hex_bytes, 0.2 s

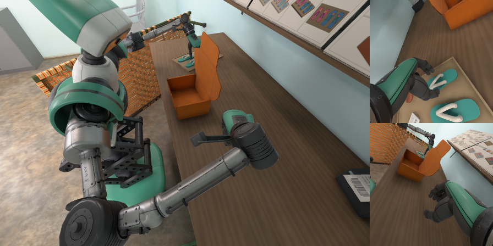R 111 410 313, 2 97 26, 8 -26 96, 38, tips 15 20 124, 21 73 125, 3 74 125, -12 74 122, -28 76 109. L 40 524 1028, 0 100 -1, -63 0 78, 50, tips 15 -15 124, 24 -79 125, 6 -79 125, -10 -40 66, -21 -39 60. Base. Camera 1369, -3 75 66, 100 4 0

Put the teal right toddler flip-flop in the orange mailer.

8008008008008008009AA8008008008008008008008008008008008008008008007FB7FC8948008008007B2800800800800800800800800800800800800800800800800800800
